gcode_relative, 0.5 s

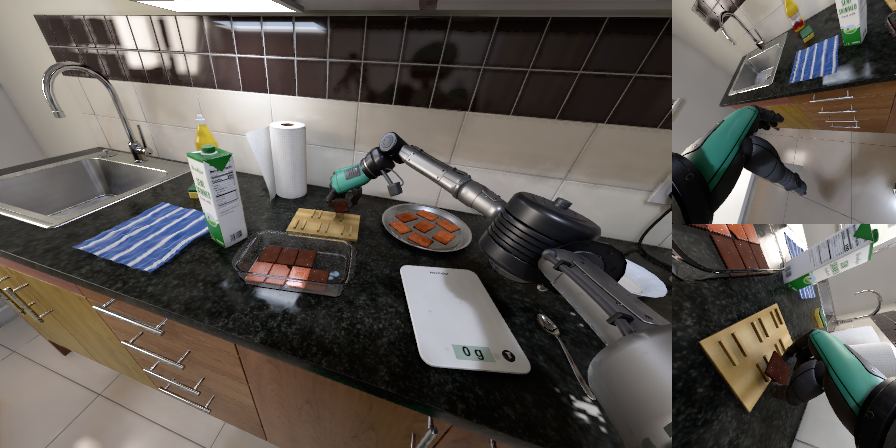R 721 -250 962, 41 -6 -91, 16 99 1, 23, tips 15 20 124, 15 74 125, 7 43 67, -10 41 60, -21 40 54. L 351 426 1137, 0 0 -100, -100 0 0, 96, tips 15 12 123, 21 -106 124, 4 -106 125, -13 -107 122, -28 -104 102. Base. Head -19 25. Camera 154 -29 1295, 78 -29 -55, -32 -95 5

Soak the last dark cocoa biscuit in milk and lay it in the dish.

T1 G91 G1 X-73.2 Y-27.0 Z37.7 A0.3 B-0.2 C-2.5 S8.6
